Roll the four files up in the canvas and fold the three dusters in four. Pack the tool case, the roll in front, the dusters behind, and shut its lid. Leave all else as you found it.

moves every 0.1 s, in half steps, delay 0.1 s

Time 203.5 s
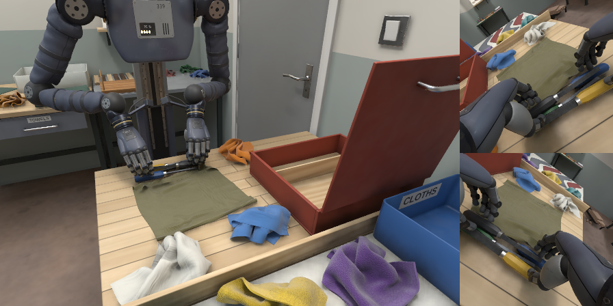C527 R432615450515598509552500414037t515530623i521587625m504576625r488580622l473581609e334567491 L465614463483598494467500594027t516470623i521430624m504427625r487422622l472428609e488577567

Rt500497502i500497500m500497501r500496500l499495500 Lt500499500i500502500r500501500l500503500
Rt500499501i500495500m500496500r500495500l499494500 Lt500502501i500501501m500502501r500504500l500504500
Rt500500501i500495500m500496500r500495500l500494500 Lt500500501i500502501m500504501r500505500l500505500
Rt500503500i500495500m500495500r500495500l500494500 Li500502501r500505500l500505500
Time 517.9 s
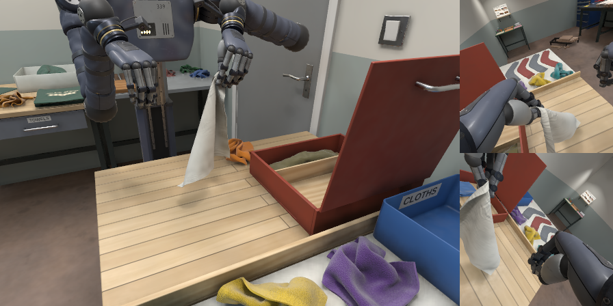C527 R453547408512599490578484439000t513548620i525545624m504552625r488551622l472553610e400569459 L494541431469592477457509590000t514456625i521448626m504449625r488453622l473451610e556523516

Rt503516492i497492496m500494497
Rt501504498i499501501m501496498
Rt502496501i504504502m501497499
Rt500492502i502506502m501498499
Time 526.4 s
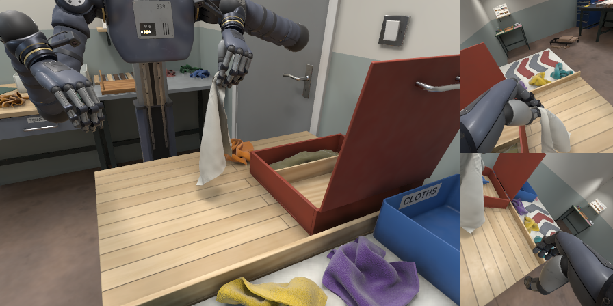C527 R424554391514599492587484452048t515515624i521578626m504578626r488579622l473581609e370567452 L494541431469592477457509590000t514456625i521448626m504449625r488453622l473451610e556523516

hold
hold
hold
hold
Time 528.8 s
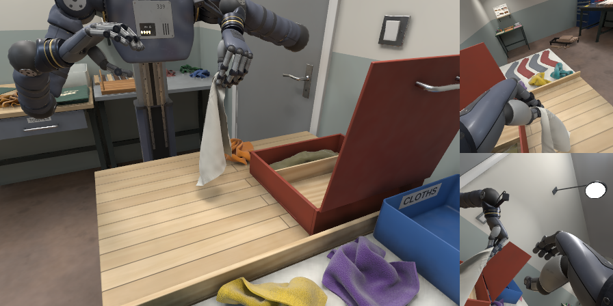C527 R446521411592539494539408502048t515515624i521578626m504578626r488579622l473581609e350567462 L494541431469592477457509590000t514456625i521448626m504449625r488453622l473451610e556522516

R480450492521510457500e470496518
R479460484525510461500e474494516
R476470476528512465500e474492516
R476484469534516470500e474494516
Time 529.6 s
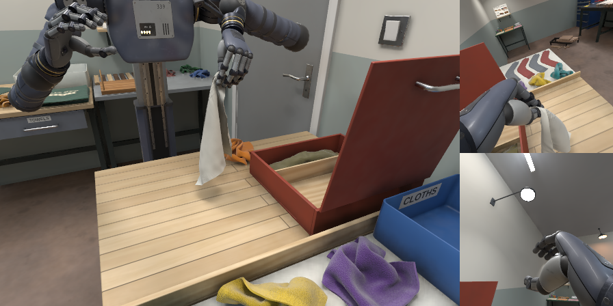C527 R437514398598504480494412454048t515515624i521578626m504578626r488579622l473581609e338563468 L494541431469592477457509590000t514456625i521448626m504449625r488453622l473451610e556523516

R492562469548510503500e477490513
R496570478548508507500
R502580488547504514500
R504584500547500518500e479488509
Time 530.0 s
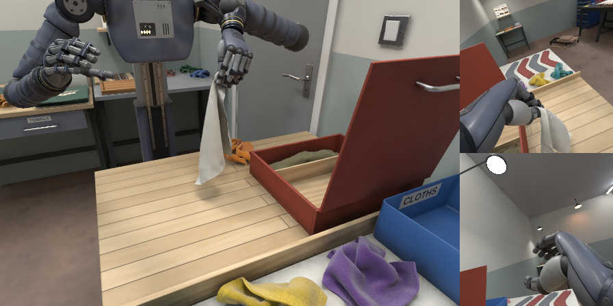C527 R436530393596518478496433426048t515515624i521578626m504578626r488579622l473581609e333561470 L494541431469592477457509590000t514456625i521448626m504449625r488453622l473451610e556523516

R505586512544498519500
R507588526544492519500e483490511
R507584533542490520500e481488506
R507574538537488520500e482488504
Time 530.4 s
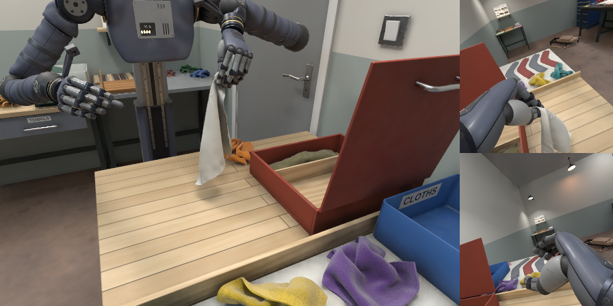C527 R437549398593536491507460409048t515515624i521578626m504578626r488579622l473581609e329559472 L494541431469592477457509590000t514456625i521448626m504449625r488453622l473451610e556523516

R504568543534486518500e485488503
R504558548530484516500e485488503
R504550548527484514500e487490502
R501542546523484512500e489492503
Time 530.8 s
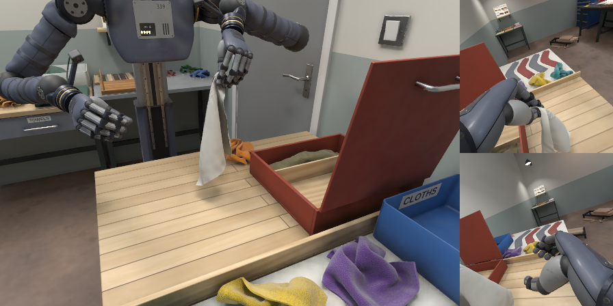C527 R438562409588547511521483404048t515515624i521578626m504578626r488579622l473581609e326557473 L494541431469592477457509590000t514456625i521448626m504449625r488453622l473451610e556523516

R501534541520486508500e490492502
R501526537517488507500e493492501
R500520530512490507500e495494502
R500514522509492505500e496496500
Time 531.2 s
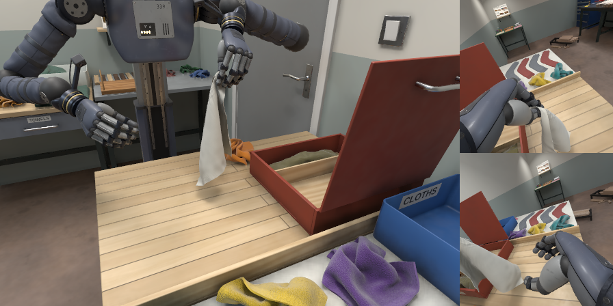C527 R438569417583550525530497405048t515515624i521578626m504578626r488579622l473581609e325555474 L494541430469592477457509590000t514456625i521448626m504449625r488453622l473451610e556522516

R500508513505494503500e498498499
R499504506
hold
hold
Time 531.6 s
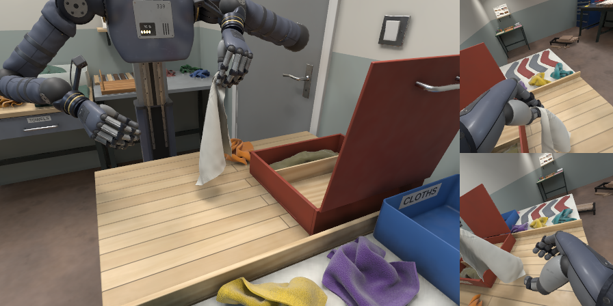C527 R438570419582550528533500406048t515515624i521578626m504578626r488579622l473581609e324555474 L494541431469592477457509590000t514456625i521448626m504449625r488453622l473451610e556522516

R502500501
R512500507500502500500
R524500515
R537502524500504500500
R549504531500506500500
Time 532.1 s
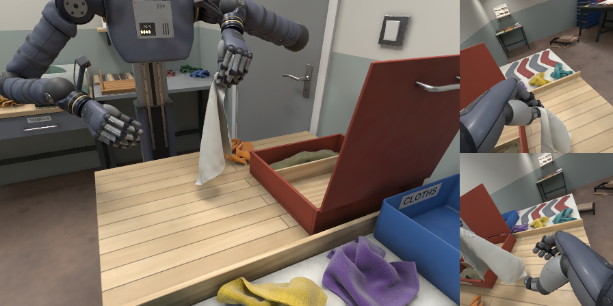C527 R442570422582550527531500405048t515515624i521578626m504578626r488579622l473581609e329560477 L494541430469592477457509590000t514456625i521448626m504449625r488453622l473451610e556523516

R555506533500506500500
R557506534500506500500
R554506535500506500500
R554506535500506500500
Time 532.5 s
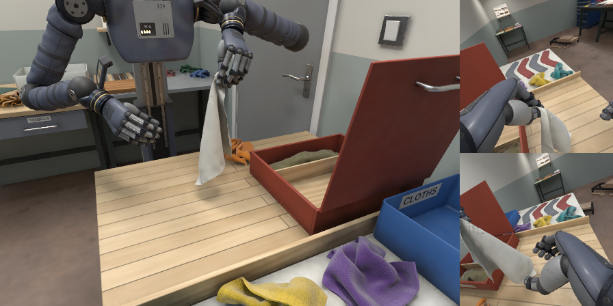C527 R453571428583550524527500404048t515515624i521578626m504578626r488579622l473581609e343571485 L494541431469592477457509590000t514456625i521448626m504449625r488453622l473451610e556523516

R554506535500506500500
R555504533500506500500
R555504533500504500500
R555506533500504500500
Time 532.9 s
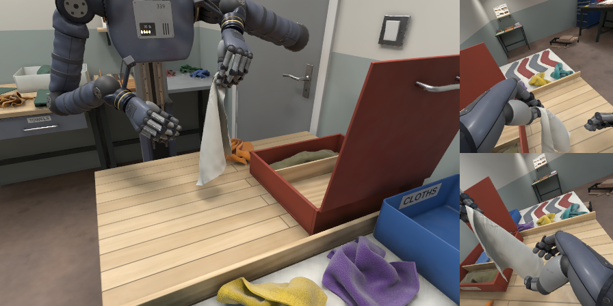C527 R465572436584550520523500403048t515515624i521578626m504578626r488579622l473581609e357577494 L494541431469592477457509590000t514456625i521448626m504449625r488453622l473451610e556522516

R553510532500506500500e549512523
R555512529500506500500e534508504
R556518523500504500500e527506487
R554522517e524504476
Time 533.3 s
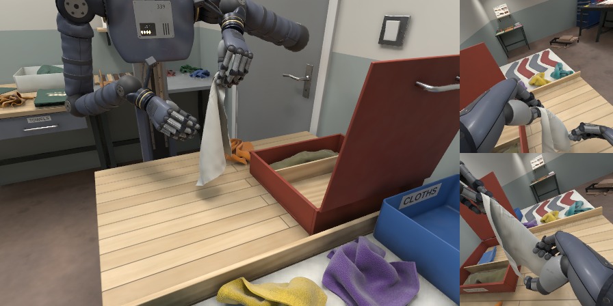C527 R477575442585550517519500402048t515515624i521578626m504578626r488579622l473581609e366579496 L494541431469592477457509590000t514456625i521448626m504449625r488453622l473451610e556523516

R553528515e523502469
R553530512e522500466
R541526508e519500472
R529518506e516500486
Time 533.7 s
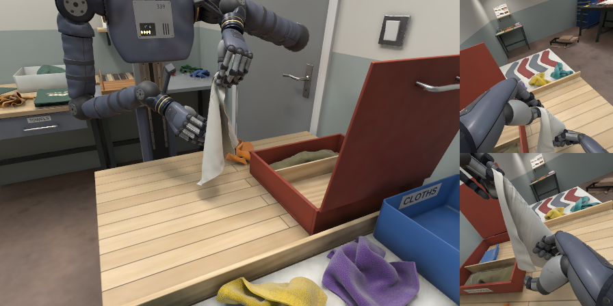C527 R489581445585550516519500402048t515515624i521578626m504578626r488579622l473581609e370580490 L494541430469592477457509590000t514456625i521448626m504449625r488453622l473451610e556523516

R514508503e511502497
R504502500
hold
hold
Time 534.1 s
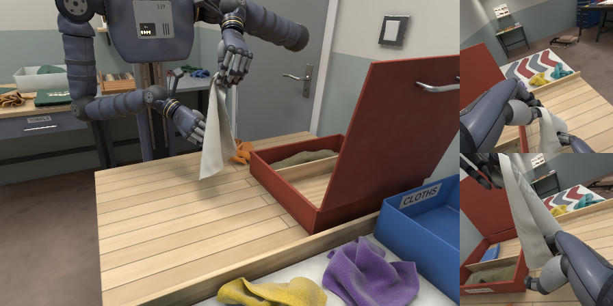C527 R491583446585550517519500402048t515515624i521578626m504578626r488579622l473581609e372580489 L494541431469592477457509590000t514456625i521448626m504449625r488453622l473451610e556523516

hold
hold
hold
hold
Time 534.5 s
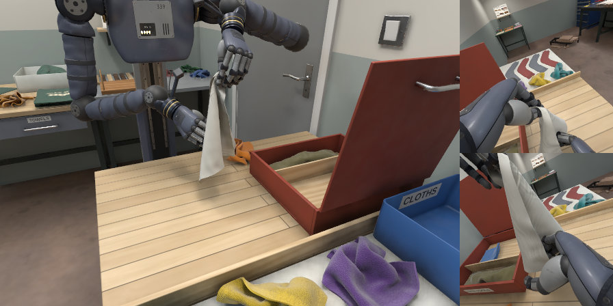C527 R491583446585550517519500402048t515515624i521578626m504578626r488579622l473581609e372580489 L494541431469592477457509590000t514456625i521448626m504449625r488453622l473451610e556523516

hold
hold
hold
hold
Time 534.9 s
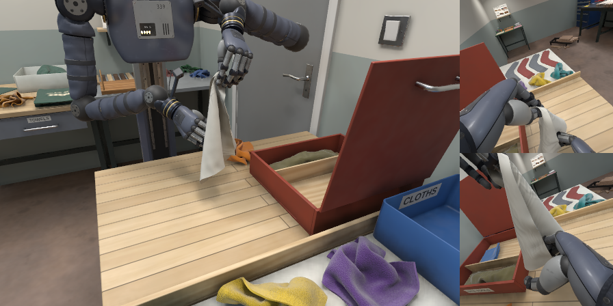C527 R491583446585550517519500402048t515515624i521578626m504578626r488579622l473581609e372580489 L494541431469592477457509590000t514456625i521448626m504449625r488453622l473451610e556523516

hold
hold
hold
hold
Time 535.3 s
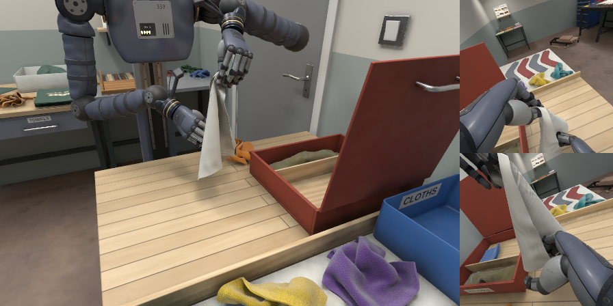C527 R491583446585550517519500402048t515515624i521578626m504578626r488579622l473581609e372580489 L494541431469592477457509590000t514456625i521448626m504449625r488453622l473451610e556523516

hold
hold
hold
hold
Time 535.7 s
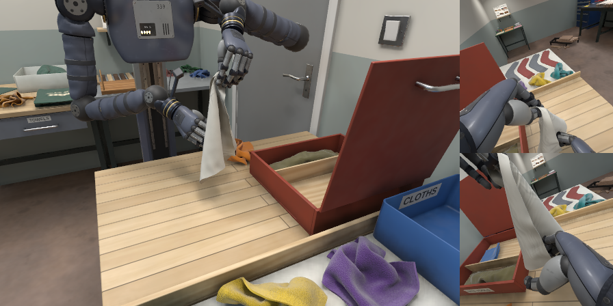C527 R491583446585550517519500402048t515515624i521578626m504578626r488579622l473581609e372580489 L494541431469592477457509590000t514456625i521448626m504449625r488453622l473451610e556523516

hold
hold
hold
hold
